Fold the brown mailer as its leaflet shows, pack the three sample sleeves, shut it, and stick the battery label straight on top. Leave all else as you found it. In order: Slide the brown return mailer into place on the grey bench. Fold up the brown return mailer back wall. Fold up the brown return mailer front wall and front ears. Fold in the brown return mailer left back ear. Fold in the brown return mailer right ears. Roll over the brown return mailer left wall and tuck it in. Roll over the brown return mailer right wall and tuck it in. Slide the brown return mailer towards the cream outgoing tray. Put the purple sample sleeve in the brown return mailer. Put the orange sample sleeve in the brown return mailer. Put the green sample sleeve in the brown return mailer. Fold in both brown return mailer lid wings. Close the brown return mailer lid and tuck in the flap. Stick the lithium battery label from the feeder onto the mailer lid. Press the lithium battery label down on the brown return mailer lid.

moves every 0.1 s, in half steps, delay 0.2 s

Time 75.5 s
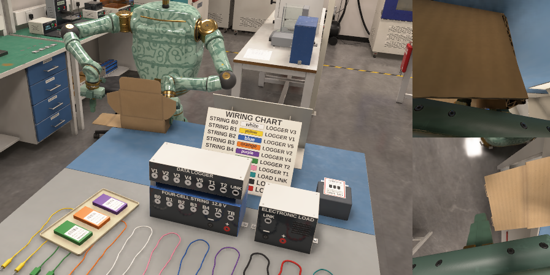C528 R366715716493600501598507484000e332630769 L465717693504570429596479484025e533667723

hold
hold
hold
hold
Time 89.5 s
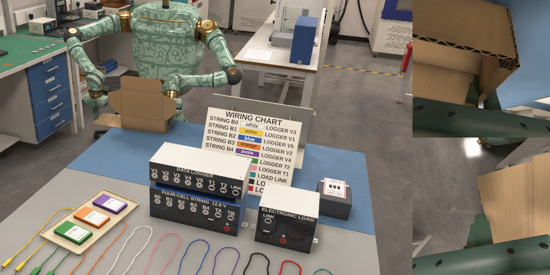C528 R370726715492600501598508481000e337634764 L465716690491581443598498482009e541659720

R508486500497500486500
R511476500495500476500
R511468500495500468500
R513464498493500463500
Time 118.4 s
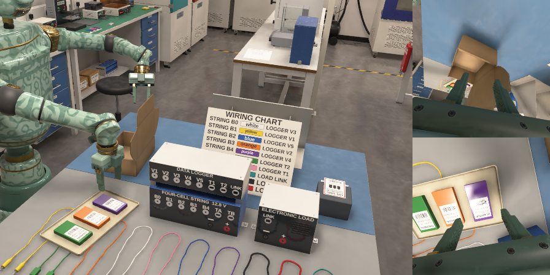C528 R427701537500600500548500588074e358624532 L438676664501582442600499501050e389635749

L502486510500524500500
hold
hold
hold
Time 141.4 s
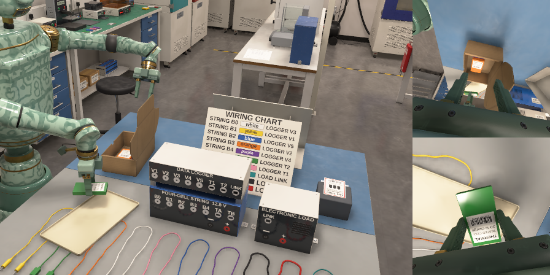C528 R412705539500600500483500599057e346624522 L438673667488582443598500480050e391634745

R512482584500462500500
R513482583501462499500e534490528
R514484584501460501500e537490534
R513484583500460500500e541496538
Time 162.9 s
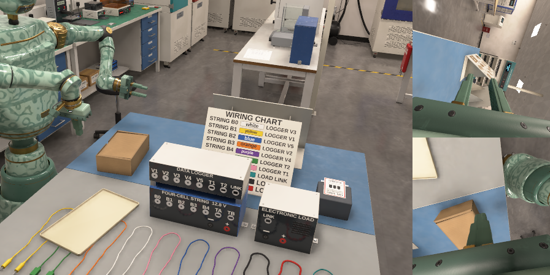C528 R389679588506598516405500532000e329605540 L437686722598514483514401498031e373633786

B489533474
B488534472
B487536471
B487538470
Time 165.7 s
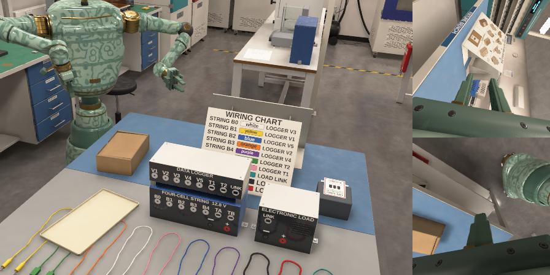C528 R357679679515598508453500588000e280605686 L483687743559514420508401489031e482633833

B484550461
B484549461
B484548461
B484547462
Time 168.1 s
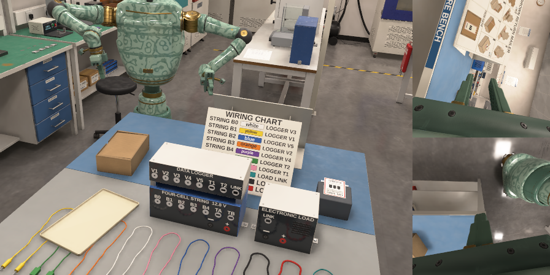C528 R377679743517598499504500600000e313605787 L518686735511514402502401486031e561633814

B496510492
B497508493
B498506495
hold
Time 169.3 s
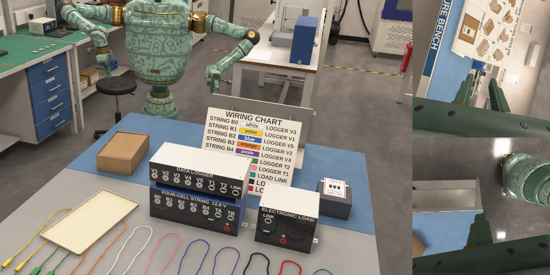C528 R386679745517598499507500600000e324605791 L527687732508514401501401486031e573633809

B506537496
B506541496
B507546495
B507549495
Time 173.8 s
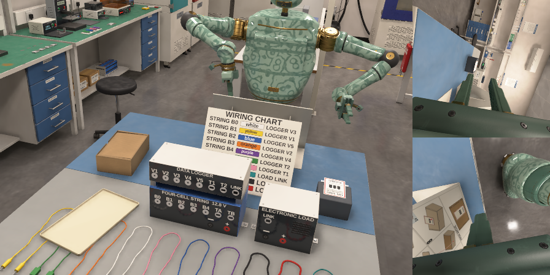C528 R538679702517598495526500597000e486605759 L674686662489514402499401486031e734633726

B529531457
B529530457
B528529458
B526528460
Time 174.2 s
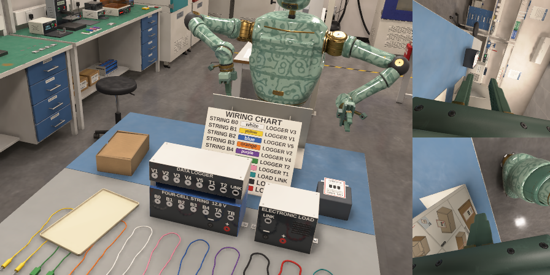C528 R535679696516598493538500593000e491605760 L665687641477514404497401486031e732633696

B523525464
B519521471
B515517477
B511511484
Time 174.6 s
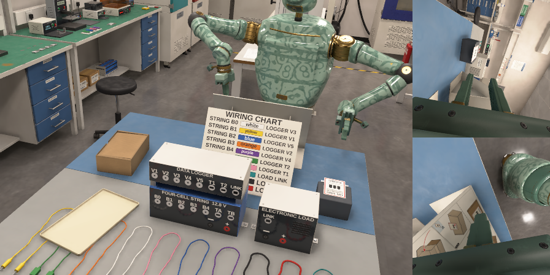C528 R532679692515599492549500587000e495605761 L654687621465514407495401487031e728633671

B506506491
hold
hold
hold
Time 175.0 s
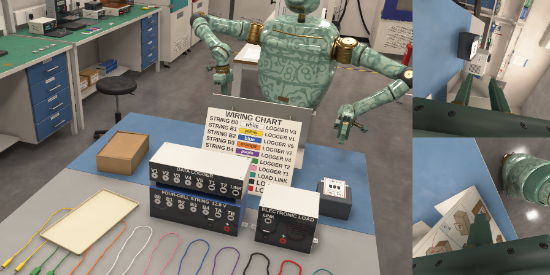C528 R530680691515598491552500586000e496605761 L650687616462514408495401487031e727633664

hold
L498500493
L490504466500502500500
L482508437499504501500
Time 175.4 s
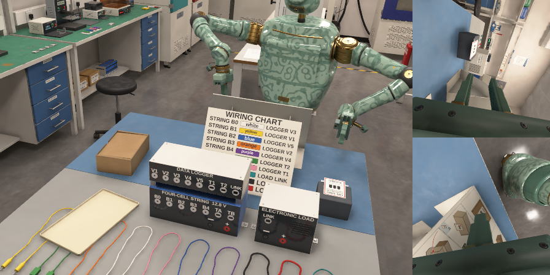C528 R530679691515598491552500586000e496605761 L650687616463514408495401487031e727633664

L477510422497504500500
L477510419497504500500
L477510419499506501500e464500472
L477508419e459500470
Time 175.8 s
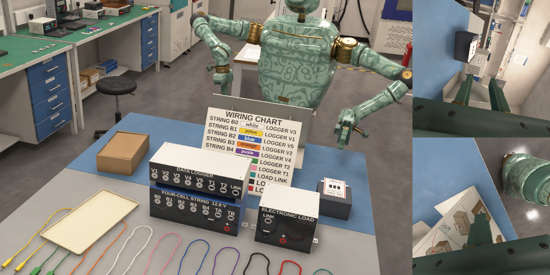C528 R530679691515599491552500586000e496605761 L646689600460512409495401489031e721634660

L477510419500504500500e458502472
L479510426499504499500e458506475
L487506452
hold
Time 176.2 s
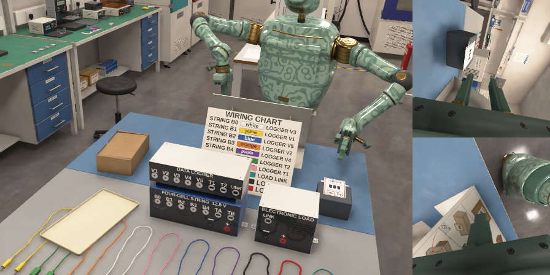C528 R530679691515599491552500586000e496605761 L642691585457511410495401490031e712634654

L500498500500500500500
hold
L500504497
L491530483
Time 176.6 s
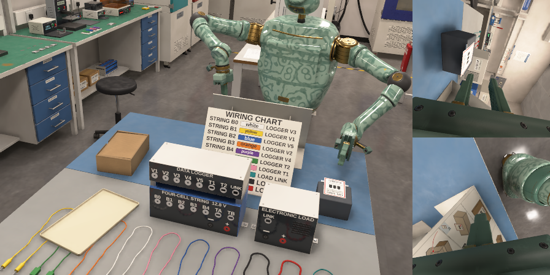C528 R530679691515598491552500586000e496605761 L641691581456510411495401491031e711635653

L480554465
L476558458500502500500
L477546460500502500496
L482530464
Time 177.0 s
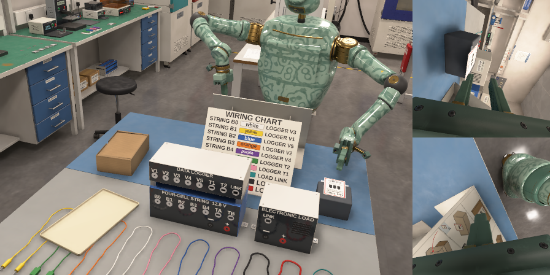C528 R530679691515598491552500586000e496605761 L638699576456510411495401491031e702641650

L483518468e457514490
L483510468
L483508468
L491506481
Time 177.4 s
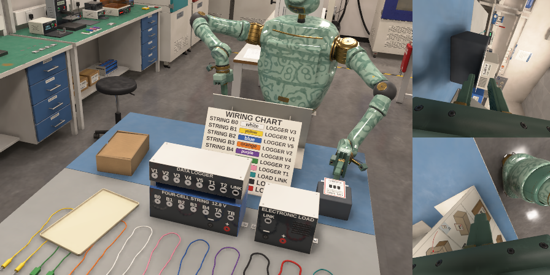C528 R530679691515599491552500586000e496605761 L634705568455510411495401491027e693645648

hold
hold
L500498500500498500473
L500498500
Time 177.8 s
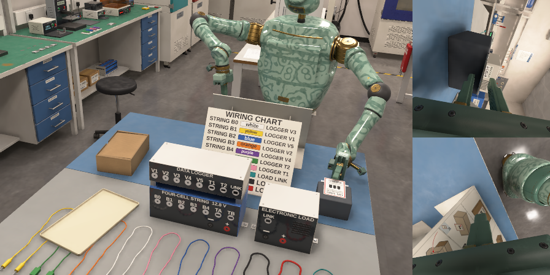C528 R530679691515598491552500586000e496605761 L632706565455510411495401491027e691646648

hold
hold
L501502501
L501484501
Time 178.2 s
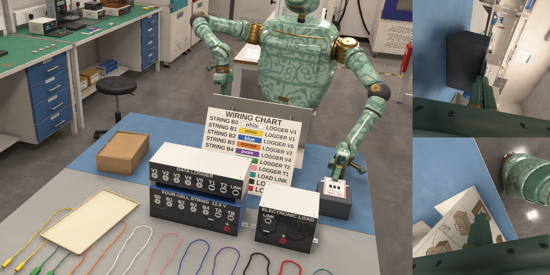C528 R530679691515598491552500586000e496605761 L632705565456510411496400491000e690646648

L502462504
L505446510
L509440519e540456501
L512446528e544458505
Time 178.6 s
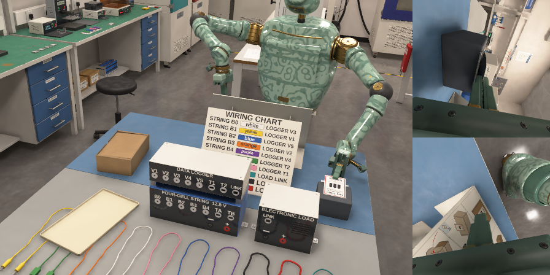C528 R530680691515598491552500586000e496605761 L632700565456510411496401491000e695641648

L514454538e547466511
L519460550e553474516
L525466561e556478522
L530476574500498500500e555488526
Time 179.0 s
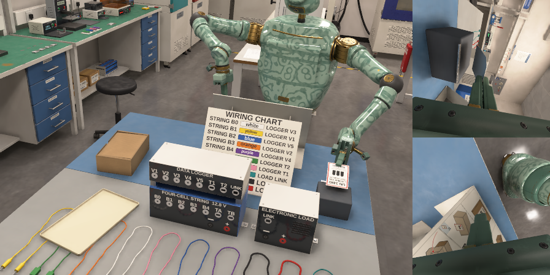C528 R530679691515598491552500586000e496605761 L635689572456511411495401490000e705634650

L528482581e552494529
L530490588499498501500e551496531
L533496591499498501500e546500532
L535498592e550504538
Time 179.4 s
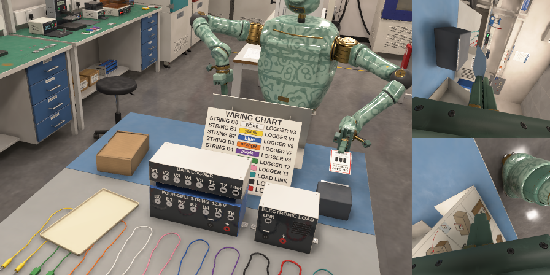C528 R530679691515598491552500586000e496605761 L641685588457511410495401490000e717631656

L535498592499498501500e545510539
L533496591e540506537
L530496585499498501500
L520498554
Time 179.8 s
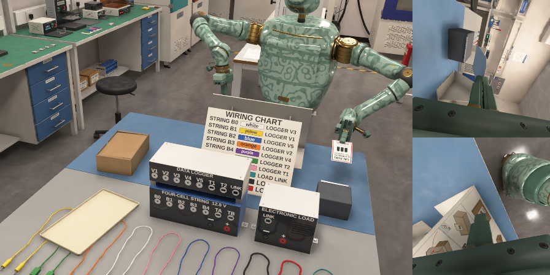C528 R530679691515598491552500586000e496605761 L648684607459511409496401490000e727632664

hold
hold
hold
hold
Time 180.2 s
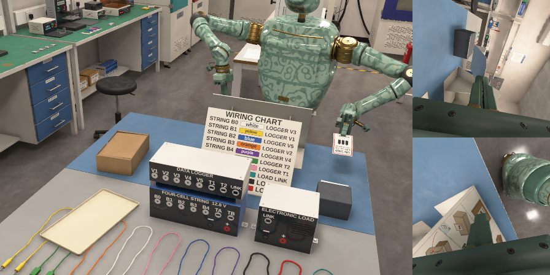C528 R530679691515598491552500586000e496605761 L651684616460511409496401490000e729632666

B497497504
B492490512
B487482521
L499496507 B481476528
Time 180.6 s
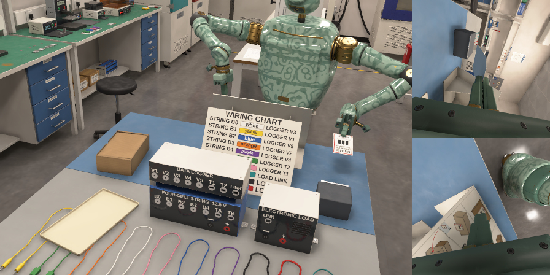C528 R531680691515599491551500586000e496605761 L652684617460510409496401490000e730632670

B477470535
B474465541
B471462545
B470460546
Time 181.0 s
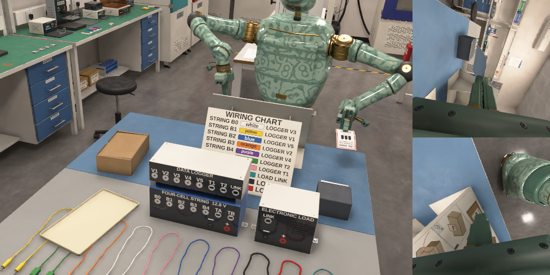C528 R532679696515599493543500590000e491605762 L660684633469510406497401490000e733632695

B470460546
B471461546
B474464542
B476468537
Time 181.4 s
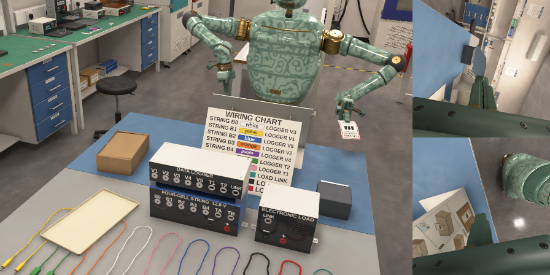C528 R534679703516598495530500595000e484605762 L669684658482510402498401490000e733632729

B480474530
B485481523
B491488514
hold
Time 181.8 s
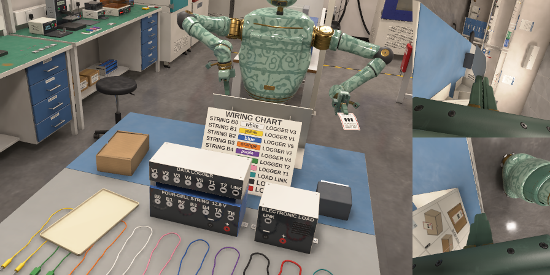C528 R534679708517598496520500598000e479605762 L673684677492510401499401490000e730632752

B499497501
B499494501
B498489501
B498485501
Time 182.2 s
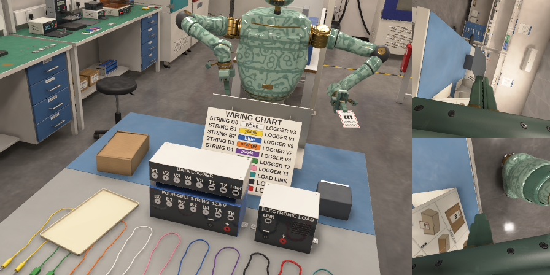C528 R534679708517599497518500598000e478605762 L673684680494510401500401490000e728632755

B498480501
B497476501
B497472502
B496467503
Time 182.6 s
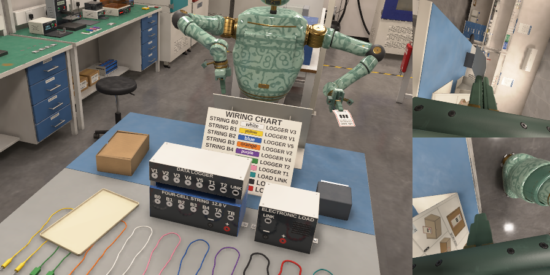C528 R528679711517599497518500598000e470605764 L667684683494510401500401490000e721632758

B495463503
B495460503
B495457503
B494454503
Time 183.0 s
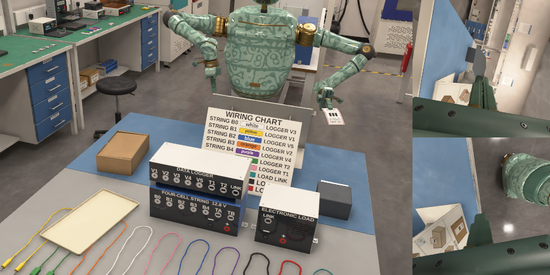C528 R514679715517599497517500598000e456605767 L654684688495510401500401490000e707632763

B494451504
B494448504
B493445504
B493444504
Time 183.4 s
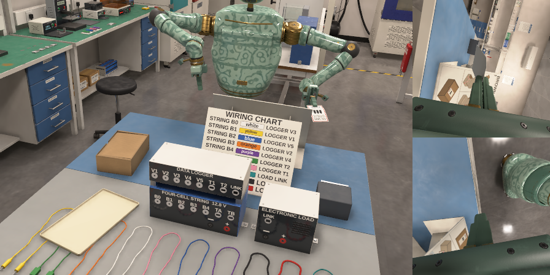C528 R496679720517599497516500599000e436605772 L636684695496510401500401490000e687632771

B493442505
B493440505
B492440505
B492439504
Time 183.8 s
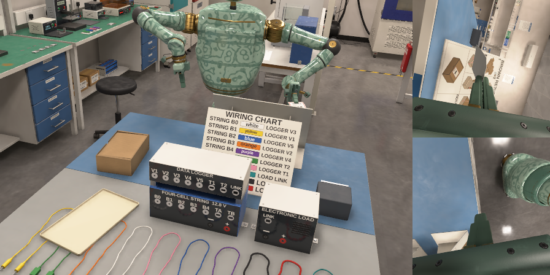C528 R474679726517599497515500599000e413605777 L614684702497510401500401490000e664632779

B492439504
B493439505
B493439505
B492440504
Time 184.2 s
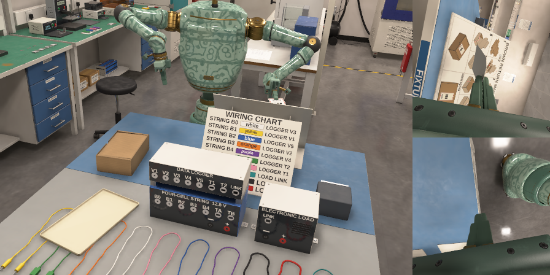C528 R450679732517598498514500599000e389605783 L591684711498510401500401490000e640632788

B492441504
B493443505
B493444505
B494446504
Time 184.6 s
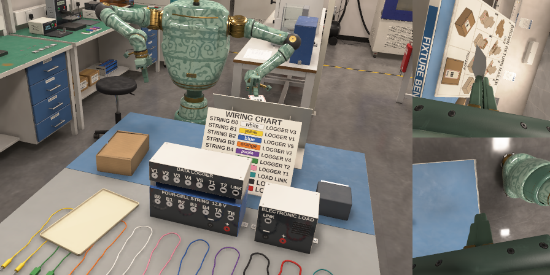C528 R427679738517598498512500599000e365605788 L568684718500510401500401490000e616632797

B494449504
B494452503
B494454503
B495457503
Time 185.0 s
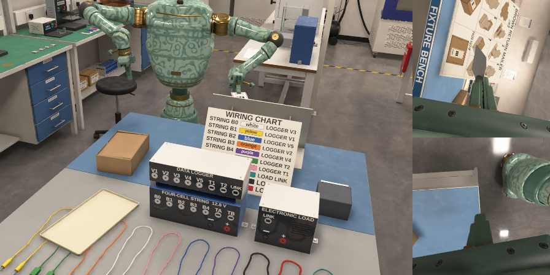C528 R406679742517598498511500599000e344605792 L547684725501510401500401490000e595632803

B495461503
B495464503
B496468503
B497472502
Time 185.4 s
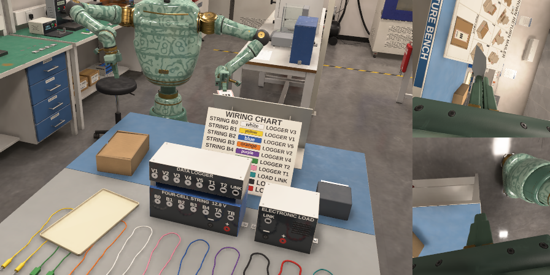C528 R389679746517598498510500599000e328605795 L531684730502510401500401490000e578632809

B497477502
B497481501
B498485501
B499490501
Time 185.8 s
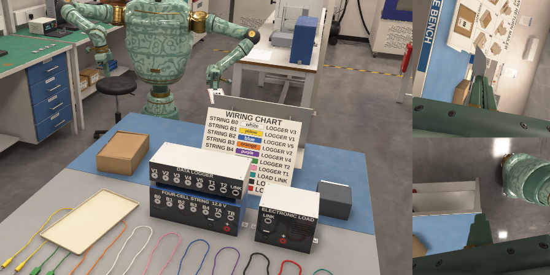C528 R379680748517598498510500600000e318605796 L520684733503510401500401490000e568632812

B499494501
hold
B501497502
B503493506
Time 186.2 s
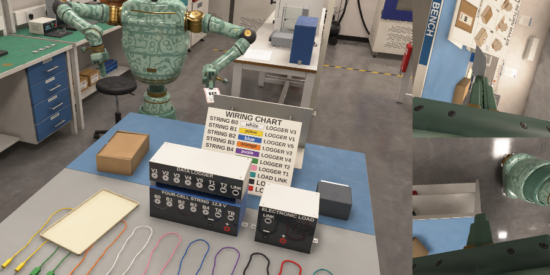C528 R376679749517598498509500600000e315605797 L517684734503510401501401490000e565632813

B504488510
B506483513
B507479517
B508475521
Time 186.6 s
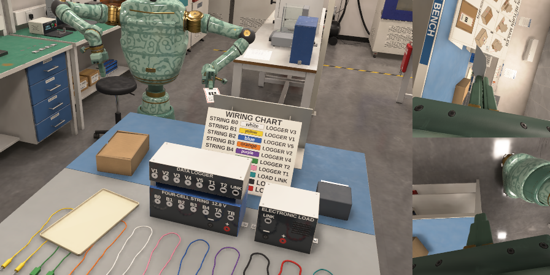C528 R374679747517599499507500600000e312605792 L516684735505510401501401490000e562632815

B510471524
B512467527
B513463530
B514459533
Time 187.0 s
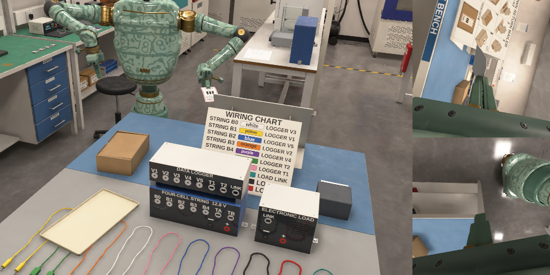C528 R370679741517599500501500600000e304605781 L512684737511510401502401490000e552632821

B516455536
B517452539
B518449542
B520446544
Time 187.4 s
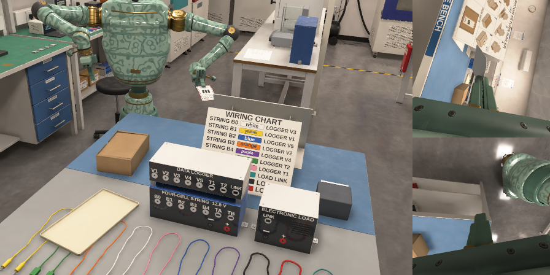C528 R364679730517599501491500600000e294605763 L505684741521510403503401490000e536632828

B521443546
B522440548
B523438550
B523436552
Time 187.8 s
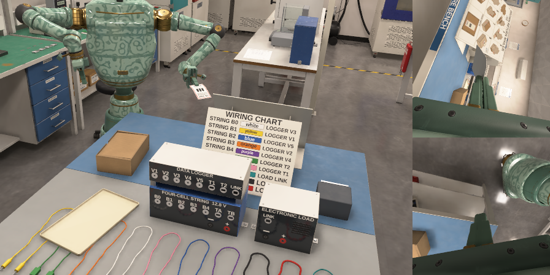C528 R357679715517599504478500597000e283605737 L496684745534510406504401490000e514632835

B524434554
B525432556
B526431556
B527430557
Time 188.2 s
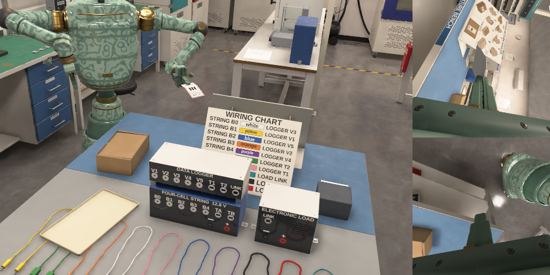C528 R352679696516599506463500593000e276605707 L485684748548510413505401491000e488632840

B527429558
B527428559
B527428559
B527428559
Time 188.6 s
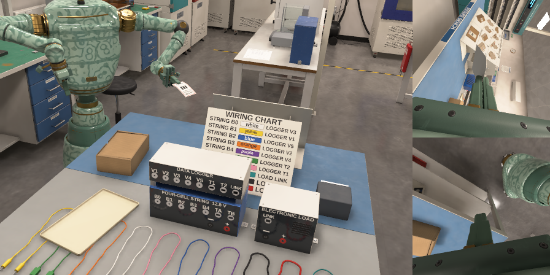C528 R350679675515598509447500585000e273605672 L472684748562510422507401492000e459632840

B527428559
B527428558
B527429557
B526431557
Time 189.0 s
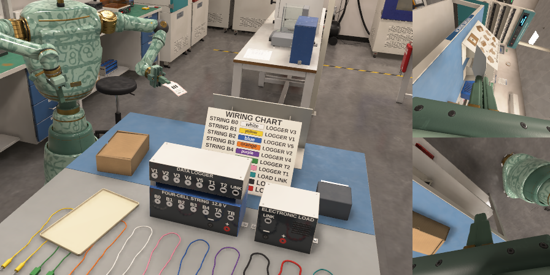C528 R352679654513598511433500575000e276605637 L459684747575510434508401493000e431632835

B526431557
B525433555
B524435553
B523436552
